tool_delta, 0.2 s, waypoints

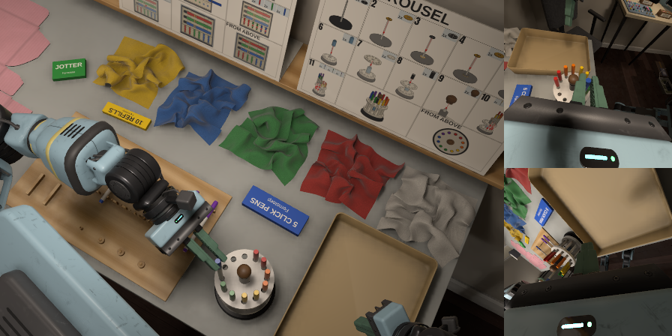R 201 993 141, -39 86 34, 44 50 -75, 0. L -63 922 242, 65 53 -55, -64 -1 -77, 10. Base. Camera 1163, 0 91 42, 100 0 0

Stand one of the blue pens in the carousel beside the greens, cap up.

R500500500500500500501 L478499514499500500490 B500500500
